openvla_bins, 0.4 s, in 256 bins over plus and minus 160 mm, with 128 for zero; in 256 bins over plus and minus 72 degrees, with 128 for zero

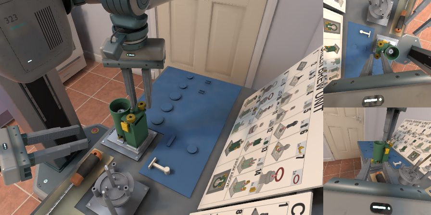R -209 74 567, 78 -17 61, 59 55 -60, 46. L -52 -14 573, 5 72 70, -99 -5 12, 27. Camera 538, -4 -72 -70

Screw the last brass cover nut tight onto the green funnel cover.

128 128 128 128 128 128 91 128 122 123 128 126 126 55
